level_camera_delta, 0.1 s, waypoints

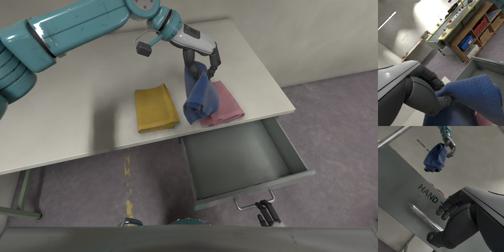R 245 668 79, -18 64 74, -15 -77 63, 39, tips 15 20 124, 21 74 126, 4 74 126. L 40 331 380, 17 98 0, -98 17 -1, 5, tips 18 -38 123, 21 -59 124, 4 -58 124. Base. Head 0 57. Camera 1375, 0 84 54, 100 0 0

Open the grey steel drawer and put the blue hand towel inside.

R517458496490500497503t500498500i500501500m500502500 L525500475500503499495t501473487i499518492m501508496 B500500500 E500498
